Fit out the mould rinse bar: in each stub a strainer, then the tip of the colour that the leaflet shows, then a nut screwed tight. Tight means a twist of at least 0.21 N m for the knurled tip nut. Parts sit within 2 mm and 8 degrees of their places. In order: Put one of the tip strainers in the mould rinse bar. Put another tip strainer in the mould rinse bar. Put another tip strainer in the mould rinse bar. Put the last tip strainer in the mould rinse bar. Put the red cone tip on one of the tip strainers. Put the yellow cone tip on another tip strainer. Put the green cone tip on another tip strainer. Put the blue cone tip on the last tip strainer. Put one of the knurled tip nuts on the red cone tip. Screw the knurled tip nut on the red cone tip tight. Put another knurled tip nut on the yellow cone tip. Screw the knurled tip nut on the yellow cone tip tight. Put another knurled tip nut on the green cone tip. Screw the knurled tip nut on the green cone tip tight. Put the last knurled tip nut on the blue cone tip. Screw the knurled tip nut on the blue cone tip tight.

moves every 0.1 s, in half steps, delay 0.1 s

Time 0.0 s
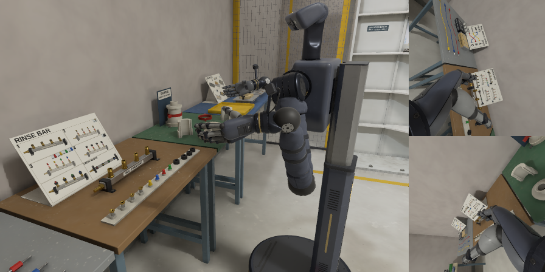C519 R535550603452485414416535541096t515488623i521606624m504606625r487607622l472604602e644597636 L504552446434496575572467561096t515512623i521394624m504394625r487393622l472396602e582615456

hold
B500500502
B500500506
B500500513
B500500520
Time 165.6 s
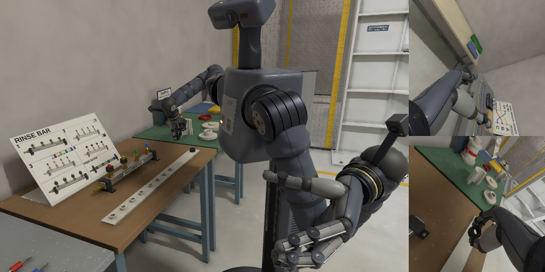C519 R455611573500600500516500599023t515527624i524566625m506565625r490542557l479541551e509533594 L524552328400496503504467594096t515512623i521394624m504394625r487393622l472396602e571616391

R425496462500406502500
R425496462500406502500
R425496462498406502500e512496501
R425496462498404500500e510500500
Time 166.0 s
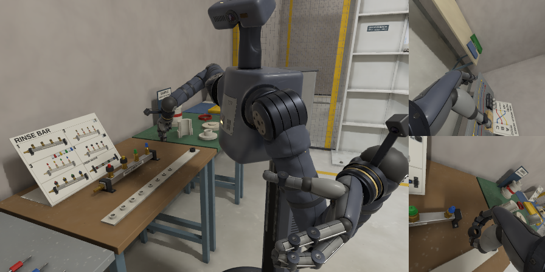C519 R439609565500600501449500586023t515527624i524566625m506565625r490543556l478542551e507532593 L524552328400496503504467594096t515512623i521394624m504394625r487393622l472396602e571616391

R424496464500404502500e502500498
R424498464498406502500e490500498
R424500464498408502500e482500500
R430500466498416502500e468508497
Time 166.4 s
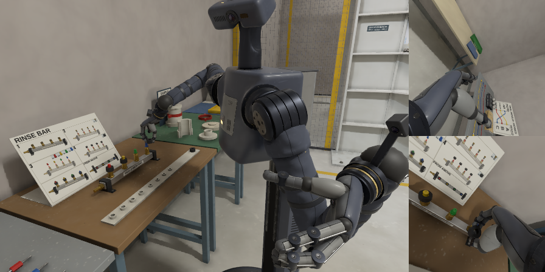C519 R423609557501600501406501534023t515527624i524566625m506565625r490543556l478542551e507532593 L525552328400496503504467594096t515512623i521394624m504394625r487393622l472396602e571616390

R437502469498430502500
R452502479498454502500t500519495
R468502487498474502500
R485502493498488502500
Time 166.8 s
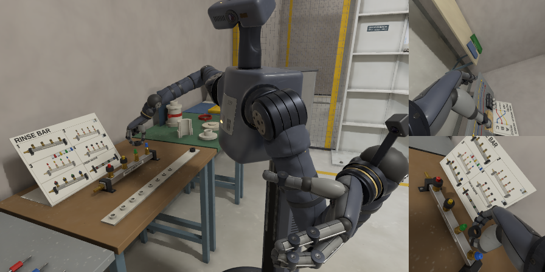C519 R410609550500600501401501484024t515527624i524566625m506565625r490543556l478542551e500534593 L524552328400496503504467594096t515512623i521394624m504394625r487393622l472396602e570616391

hold
hold
R500500500500500500500
hold
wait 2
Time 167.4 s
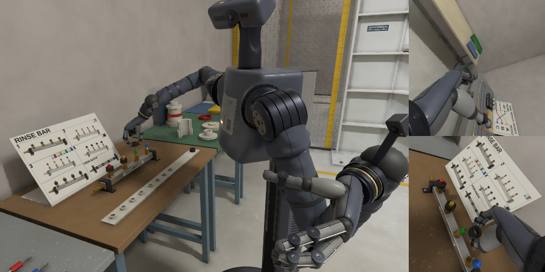C519 R408609549500600500402500478024t514526624i523565625m506565625r490543556l478542551e498535592 L524552328400496503504467594096t515512623i521394624m504394625r487393622l472396602e571616391

R502500490
R504500482t503520494m500490496
R505502477
R505504479498500500500
R504510484
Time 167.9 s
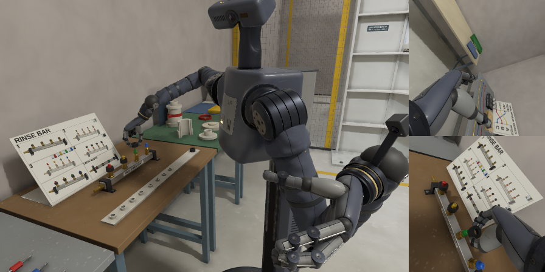C519 R409609546500600500402500478024t514526624i523565625m506565625r490543556l478542551e497535592 L524552328400496503504467594096t515512623i521394624m504394625r487393622l472396602e571616391

R502514492
R501520496
R500522498
R500522500
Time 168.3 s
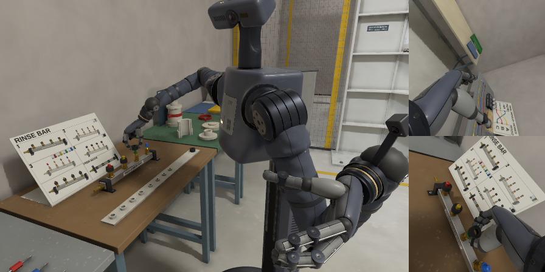C519 R409612544500600499402500478024t515526624i523565625m506565625r490543556l478542551e496536592 L525552328400496503504467594096t515512623i521394624m504394625r487393622l472396602e571616391

R500520500
R502516500
R500512500
R500510500
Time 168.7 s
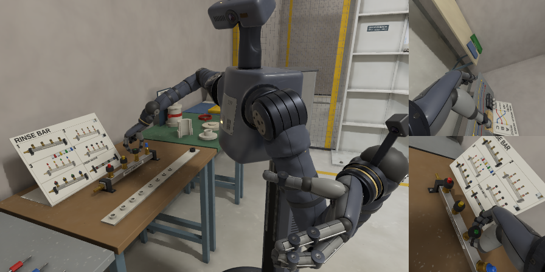C519 R409616544500600499402500478024t515526624i523565625m506565625r490543556l478542551e494537592 L524552328400496503504467594096t515512623i521394624m504394625r487393622l472396602e571616391

R500510500
R500508500500506500500
R500506500500514500500
R500506500500534500500
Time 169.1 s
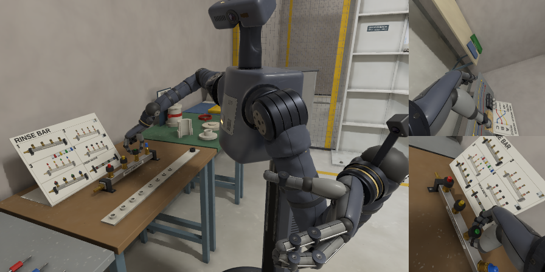C519 R409618544500600499402500480023t515526624i523565625m506565625r490543556l478542551e494537591 L525552328400496503505467594096t515512623i521394624m504394625r487393622l472396602e570616391

R498504500500558500500
R498502500500584500500
R498502500500604500500
R498502500502612500500
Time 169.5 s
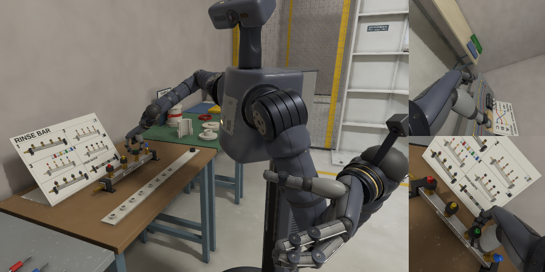C519 R409618544500600499402500519023t514526624i524564625m506565625r490543556l478542551e490540590 L525552328400496503504467594096t515512623i521394624m504394625r487393622l472396602e570616391

R498502500502614500500
R498502500502614500500e412540453
R498502500500612500500
R498500500500612498500
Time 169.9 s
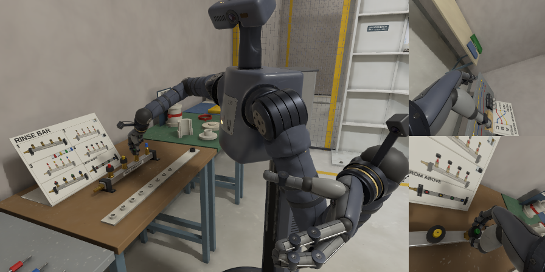C519 R409618544498600499447500585023t514526624i523564625m506565625r490543556l478542551e474548583 L525552328400496503504467594096t515512623i521394624m504394625r487393622l472396602e571616391

R498502500500614498500
R498502500500614498500e442522448
R500502498500612498500e449496455
R500502498500612498500e455474463
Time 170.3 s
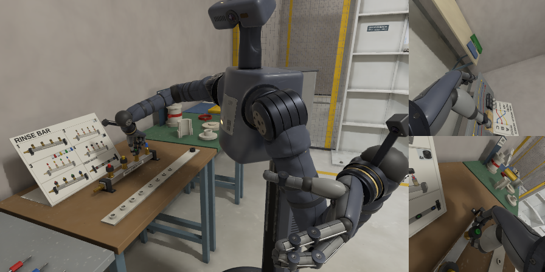C519 R409618545499600500525500597023t513526624i523564625m506565625r490543556l478542551e460554573 L525552328400496503504467594096t515512623i521394624m504394625r487393622l472396602e571616391

R498502500500614498500e462466469
R498500500500614500500e472468477
R498500500500614500500
R498502500500612500500
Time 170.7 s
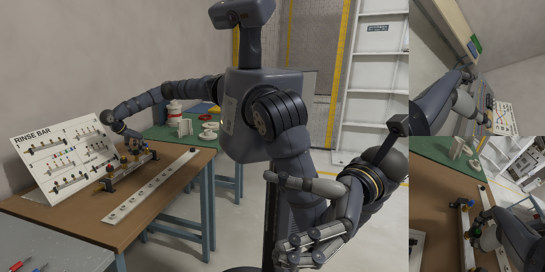C519 R410618545500600502588499548023t514526624i524565625m506565625r490543556l478542551e452548566 L525552327400496503504466594096t515512623i521394624m504394625r487393622l472396602e571616390

R498502500498612502500
R498500500498614502500
R498502500500614502500
R498502500500614500500
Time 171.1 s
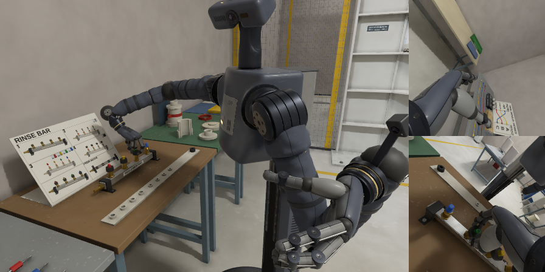C519 R410618544501600501595500468023t514527624i524565625m506565625r490543556l478542551e455550569 L525552328400496503505467594096t515512623i521394624m504394625r487393622l472396602e571616391

R498502500498614502500
R498502500498614502500
R498502500500612502500
R498502500500612502500
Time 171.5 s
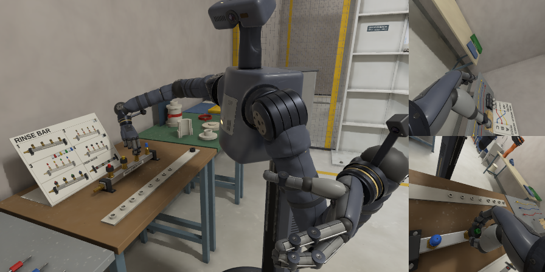C519 R410619544501600501541500409023t515526624i524565625m506565625r490543556l478542551e468548580 L525552328400496503505467594096t515512623i521394624m504394625r487393622l472396602e571616391

R498502500500606502500
R498500500498568502500
R500500500498526502500
hold
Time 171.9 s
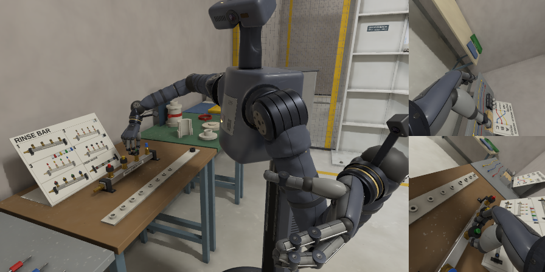C519 R410618544501600500474500403023t515526624i524565625m506565625r490543556l478542551e483543588 L525552328400495503505467594096t515512623i521394624m504394625r487393622l472396602e571616391

hold
R498500500500498500500t502515496i499493498m500493497
R498502500500492500500t501505499i500498499m500497499
R498502500500478500500t500499500i500501500m500501500
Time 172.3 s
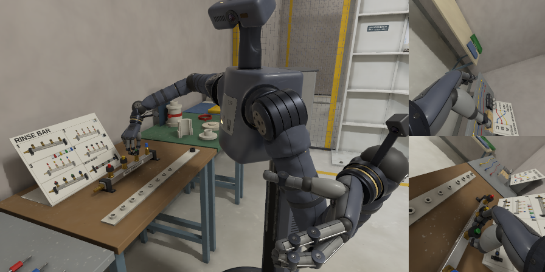C519 R410618544501600499473500404024t515526624i524565625m506565625r490543556l478542551e483543588 L525552328400496503504467594096t515512623i521394624m504394625r487393622l472396602e571616391

R500502500500460500500t499498500i500502500m500502500
R500502500500432500500t499497500i500503500m500504500
R498500500500408500500i500503500
R498500500500398500500e419524451
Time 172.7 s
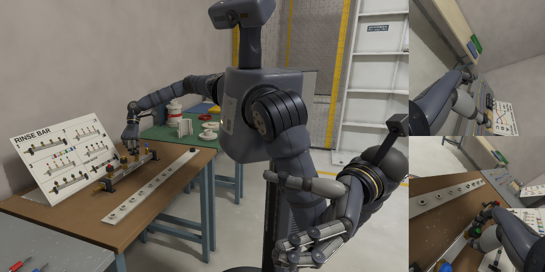C519 R410619544501600499502499400029t515523624i524567625m506568625r490543556l478542551e477546585 L525552328400496503504467594096t515512623i521394624m504394625r487393622l472396602e571616391

R498500498500396498500i500502500m500502500r500498502l500499501
R500498498502394498500r500498506l501498505
R500498498502394500500i500501500l500498504
R500498500502394500500l501498504
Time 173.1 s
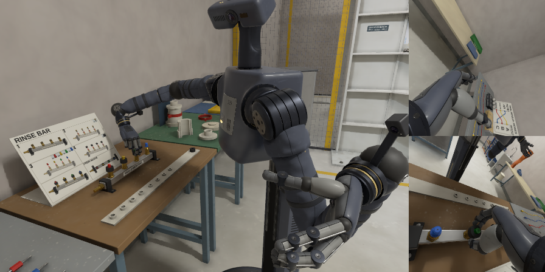C519 R409619544501600500570499429033t515522624i524570625m506570625r490541558l478541552e462550575 L524552328400496503504467594096t515512623i521394624m504394625r487393622l472396602e571616391

R500498500502394498500r500500502l501498503e461494462
R502500500502394498500i500501500r500500502l501499503
R500500502502394500500m501501500r500500502
R500500502502394500500r500500502e490478491
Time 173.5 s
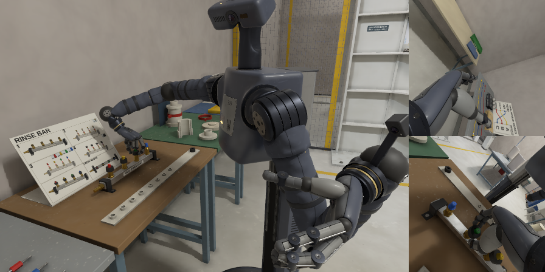C519 R410619544500600500600500498034t515522624i524571625m506571625r490540563l479538557e454550567 L524552328400496503504466594096t515512623i521394624m504394625r487393622l472396602e571616390

R500498502502394500500r500500502l500500501
R500498500500396500500r500500502
R500500500500396498500l500501501
R500500500500396500500
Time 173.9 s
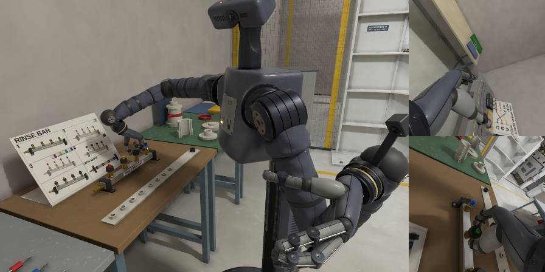C519 R409619544499600501572500569035t515522624i524571625m507571625r490540565l479538559e453546567 L524552328400496503504467594096t515512623i521394624m504394625r487393622l472396602e571616391

R500500500500396500500e533482534
R500500500500394500500
R500500500500394500500
R500500500500396500500
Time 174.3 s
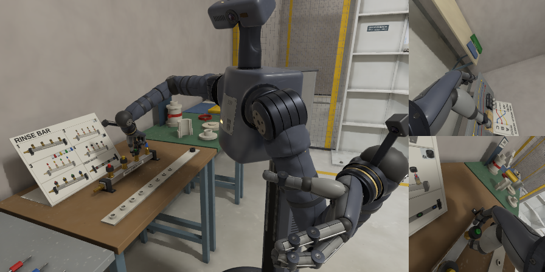C519 R409619544499600500503500600035t515522624i524571625m507572625r490540566l479539559e460543574 L524552328400496503504467594096t515512623i521394624m504394625r487393622l472396602e570616391

R500500502500396500500
R500500502500396502500
R500500500500396502500
R500500500500396500500
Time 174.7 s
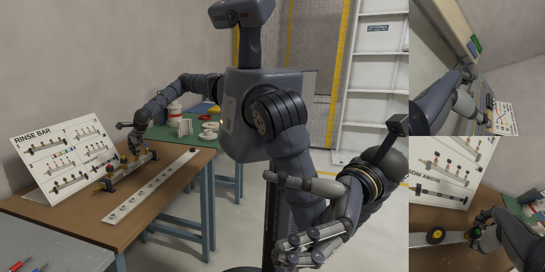C519 R409619544499600500432500574035t515522624i524571625m507572625r490540566l479539559e475542584 L524552328400496503505467594096t515512623i521394624m504394625r487393622l472396602e570616391

R500500500498396500500
R500500502498408500500
R499500504498422502500
R498500502498434502500
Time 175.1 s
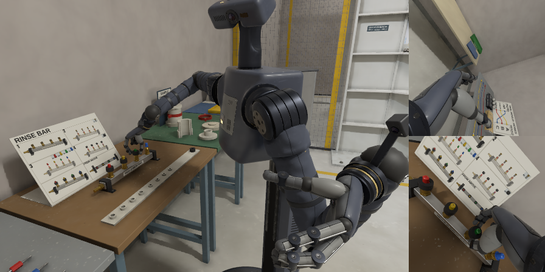C519 R409619544500600500400500509035t515522624i524571625m507572625r490540566l479539559e491540591 L525552328400496503505467594096t515512623i521394624m504394625r487393622l472396602e570616391

R498498502498460502500
hold
hold
hold
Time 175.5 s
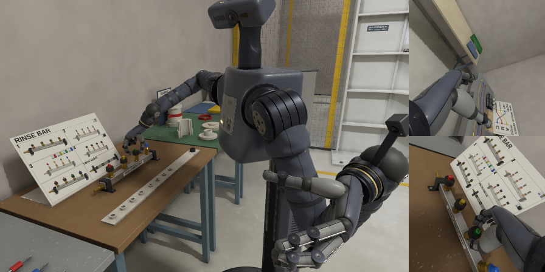C519 R409619544500600499403499477035t515522624i524571625m507572625r490540566l479539559e495540592 L524552328400496503504467594096t515512623i521394624m504394625r487393622l472396602e570616391

R498500502500504500500t500505500i500496500m500496500
R498500502500508500500
R500500500500508500500t501500500m500496500
R500500498500508500500t500499500i500496501m500496501
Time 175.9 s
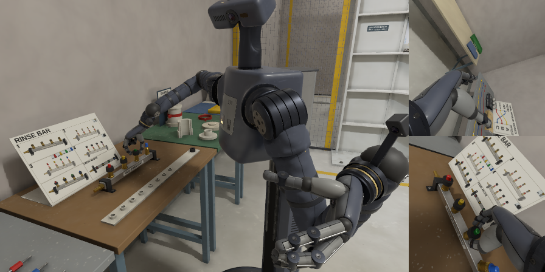C519 R409619544500600499402499480030t515523625i524568625m507569625r490540566l479539559e495540592 L525552328400496503504467594096t515512623i521394624m504394625r487393622l472396602e570616391

R498500500500508500500m500496501
R498500500500512500500i500495500m500495500
R500500500500528500500i500493500m500494500
R502502500500548498500t500503499i500498499m500499499
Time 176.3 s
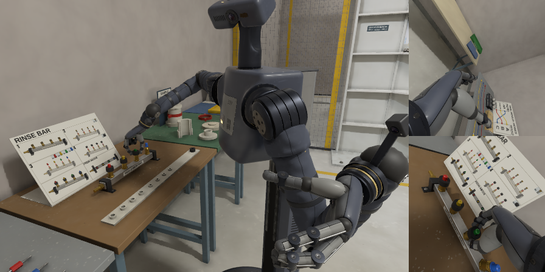C519 R409619544499600499401499487028t515521625i524564626m507564626r490540566l479539559e494540592 L524552328400496503504467594096t515512623i521394624m504394625r487393622l472396602e570616391

R502502500500574500500t502512498i499496498m499496498r500500499l500500499
R502502500500592500500t503520496i498493497m499492496r500500497l500500497
R502500500500604500500t503523494i498489497m499488495
R500500500500610500500r500500497l501501497e405508460
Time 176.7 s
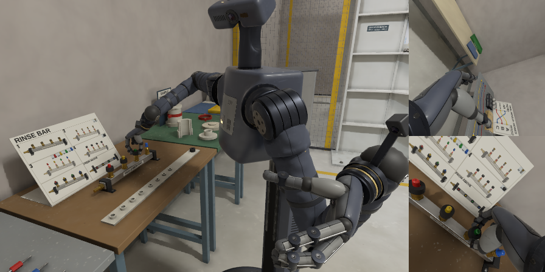C519 R409619544499600499407500535025t514524624i524563625m506564626r490540565l479539558e487541589 L525552328400496503504467594096t515512623i521394624m504394625r487393622l472396602e570616391

R500500500502612500500i498488496r500500497
R500498500502612498500i498489496r500500497l501501498
R502500498500612498500r500500497l500500498e415506442
R500500498500612498500
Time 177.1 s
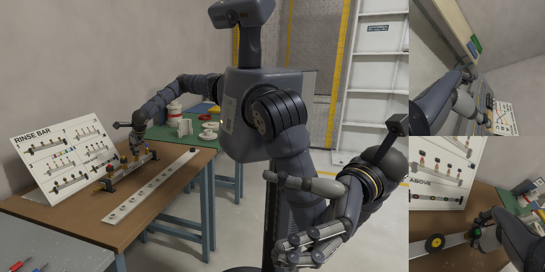C519 R409619545498600500461500592024t514524624i524562625m506564626r490540561l479540555e468543580 L524552328400496503504467594096t515512623i521394624m504394625r487393622l472396602e570616391

R500498498500612498500t504521494r500501497l500500498
R501500496500614498500
R501500496498614498500
R501498496498612500500r499501498l500501499
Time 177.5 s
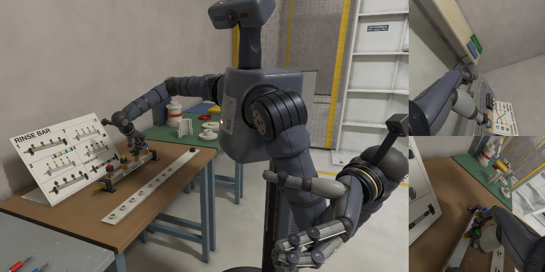C519 R410619545499600501541499591024t514524624i524563625m506564626r490541558l479540552e456545570 L524552328400496503504467594096t515512623i521394624m504394625r487393622l472396602e571616391

R499500496498612500500
R499500496498612500500
R497498495498612500500
R497500495498612502500e513502513
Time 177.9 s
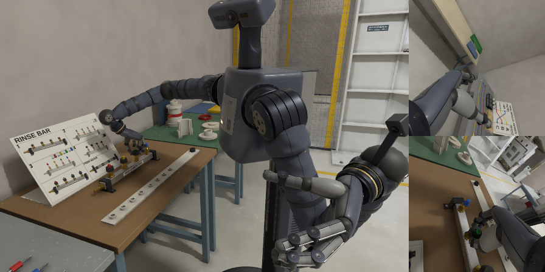C519 R410619545500600502595499532024t515525624i524563625m506564626r490542556l478541551e453549566 L525552328400496503505467594096t515512623i521394624m504394625r487393622l472396602e571616391

R497500497500612502500
R497500497500614502500
R496500499498614502500
R496500499498612502500
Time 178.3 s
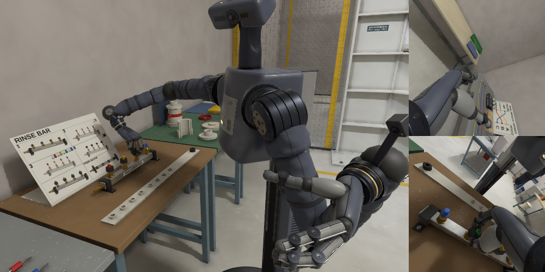C519 R410619544501600502588500453024t515525624i525563625m506564626r490542556l478541551e457550570 L525552328400496503505467594096t515512623i521394624m504394625r487393622l472396602e571616391

R496500499500612502500
R496500499499614504500
R496500501499614504500
R496500501499610504500
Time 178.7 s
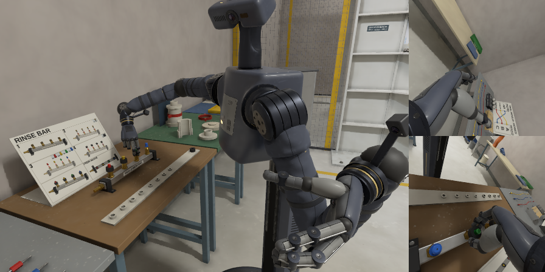C519 R410619544502600501526500403024t516524624i525563625m506564625r490542556l478541551e471547582 L525552328400496503504467594096t515512623i521394624m504394625r487393622l472396602e571616391

R496498501498576502500
R498498502498532502500
Rt501519495i498489497r500501499
Rt500515496i498491497m500490496
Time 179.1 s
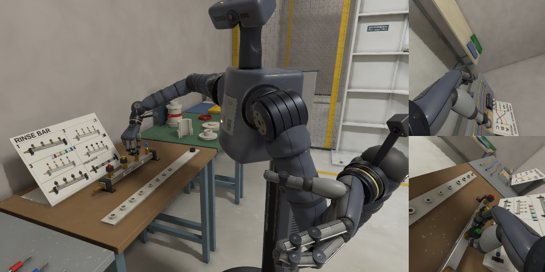C519 R409619544502600499472500404024t516524624i525563625m506564625r490542556l478541551e483543588 L525552328400496503504467594096t515512623i521394624m504394625r487393622l472396602e571616391

R498498500500500502500t500514497i498492498m500491497
R498500502500498502500t500506499i499497499m500496499
R498500502500494500500t501500500i500501500m499501500r500499500
R498500502500480500500t500499500i500502500m499502500
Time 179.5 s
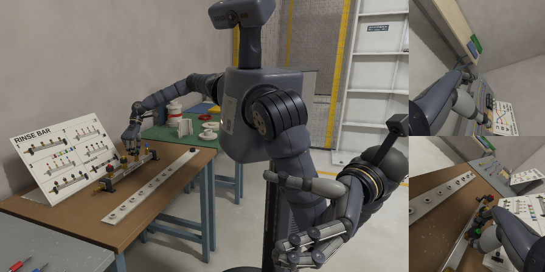C519 R409619544501600499472499404025t515523624i524563625m507564626r490543556l478541551e483543588 L525552328400496503504467594096t515512623i521394624m504394625r487393622l472396602e571616391

R498500500500464500500t500498500i500503500m500503500
R500500500502438500500t500497500i500503500m500504500
R500500500502412500500t500497500i500503500e434516464
R500500500500398500500t500500499i500504500m500504500r500500502l500499501
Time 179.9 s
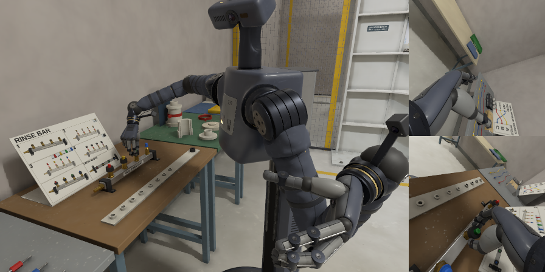C519 R409619544501600500499500400031t516521624i524567626m506568626r490542556l478541551e477545585 L525552328400496503504467594096t515512623i521394624m504394625r487393622l472396602e571616391

R498498500500394500500t500502500r500501504
R502500498500394498500t499502500r500499504l500498505
R502500498500394498500i499501500r500499503l501499504
R502500500502394498500m500500499r500498504
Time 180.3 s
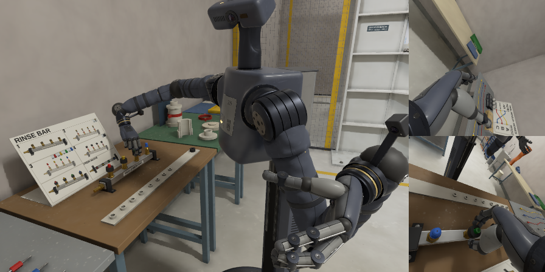C519 R409619544500600500568500426035t516521624i524571626m506571626r490542560l478540553e462549575 L524552328400496503504467594096t515512623i521394624m504394625r487393622l472396602e571616390

R500500500502394498500r500498503l501500502
R500500500502394498500r500499503l500500502
R500500500502394500500r500500502
R502500500502394500500l500500502e490484491
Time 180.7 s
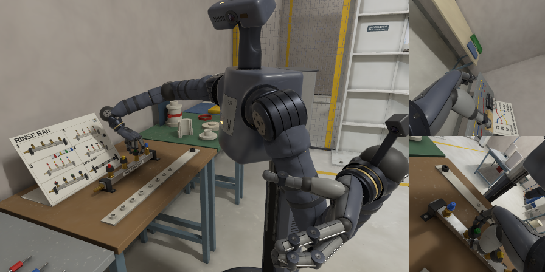C519 R409619544500600500600500494035t515522624i523572626m506571625r490539564l479539557e454550567 L524552328400496503504467594096t515512623i521394624m504394625r487393622l472396602e571616390

R502498502500394498500r500501501
R500498502500394498500r500501501
R500500500502394500500
R500500500500396500500
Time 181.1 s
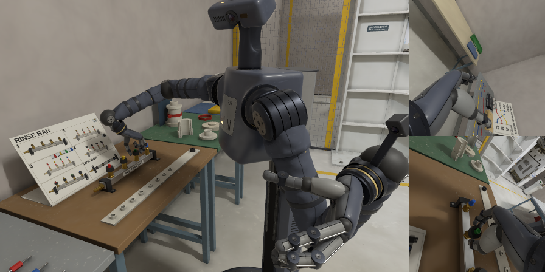C519 R409619544500600501575500566035t515522624i523572626m506571625r490540565l479539559e453547567 L524552328400496503504467594096t515512623i521394624m504394625r487393622l472396602e571616390

R500500500500396500500
R500500502500396500500
R500500500500396500500
R500500500500396500500
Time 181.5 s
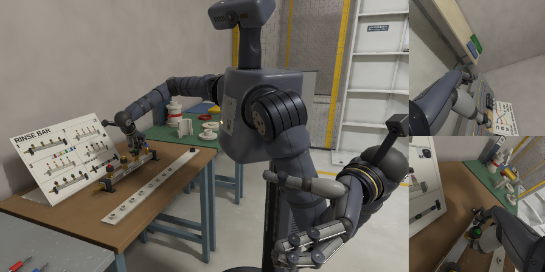C519 R409619545499600500507500600035t515522624i523572626m506571625r490540566l479539559e459545574 L524552328400496503504467594096t515512623i521394624m504394625r487393622l472396602e571616390

R500500500500394500500
R500500500500394500500
R500500500500396500500
R500500500498396502500
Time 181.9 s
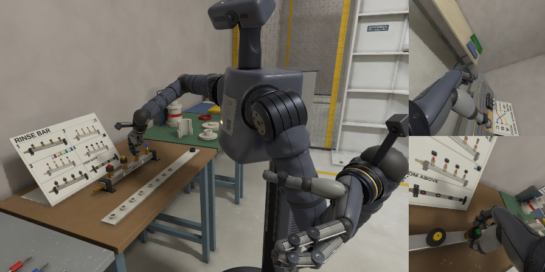C519 R409619544500600500435500576035t515522624i523572626m506571625r490540566l479539559e474543584 L524552328400496503505467594096t515512623i521394624m504394625r487393622l472396602e571616390

R500500502498396502500
R500500502498406502500
R500500502498420500500
R500500502498430500500
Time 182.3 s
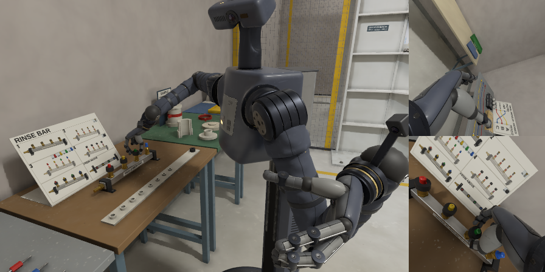C519 R409619544500600500401500512035t515522624i523572626m506571625r490540566l479539559e491541591 L525552328400496503505467594096t515512623i521394624m504394625r487393622l472396602e571616390

R496500501498454502500
hold
R500500502
R500498502500500500500t500501500
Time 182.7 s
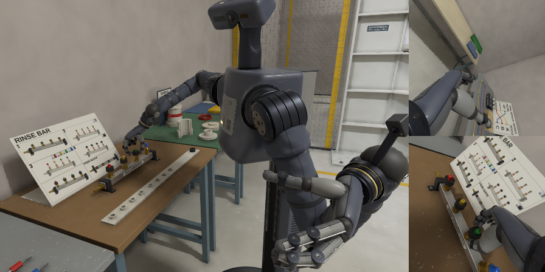C519 R409619544500600499403500477035t515522624i523572626m506571625r490540566l479539559e494540592 L524552328400496503504467594096t515512623i521394624m504394625r487393622l472396602e571616390

hold
hold
R500500500500504500500t501500500i500497500m500498500
R500500500500508500500t501500500i500494500m500496500
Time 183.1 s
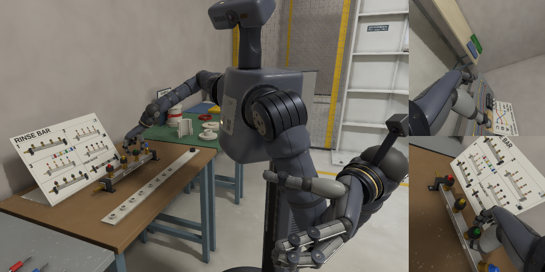C519 R409619544500600499403500477035t515522624i523572626m506571625r490540566l479539559e495540592 L525552328400496503504467594096t515512623i521394624m504394625r487393622l472396602e571616390

R500500500500508500500t499500500i500494500m500496500
R500500500500508500500t499500500i500494500m500496500
R500500500500508500500i500494500m500496500
R500500500500512500500i500499499m500496500
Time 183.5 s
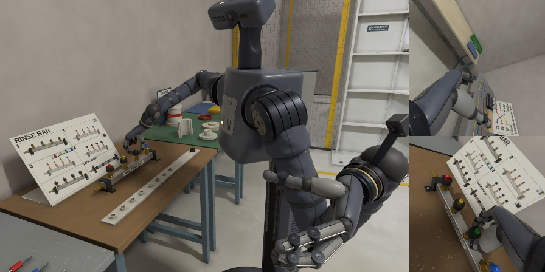C519 R409619544500600499401500483029t515522624i524565626m506567625r490540566l479539559e494540592 L524552328400496503504467594096t515512623i521394624m504394625r487393622l472396602e571616390

R500502500500528500500m500496500
R502502500500548500500t500503500i500497499m501500500
R502500500500574500500t501510498i499493499m500497498r500500499l500500499
R500500500500592500500t502517496i499489498m500494497r500500497l501500497
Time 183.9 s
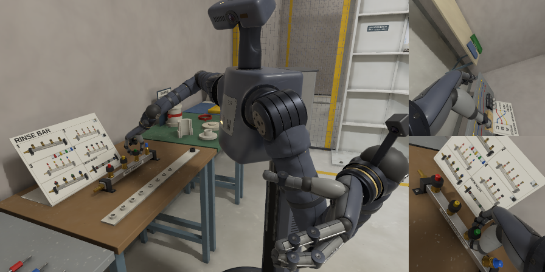C519 R409619544500600499400500503028t514522624i524564625m506564625r490540566l479539559e492540591 L524552328400496503504467594096t515512623i521394624m504394625r487393622l472396602e571616390

R500500500500604500500t503521494i498487496m499490496e416508471
R500500500500610500500r500500497l501501497
R500498500502612500500r500500497e401504451
R500498498502612498500l500500498
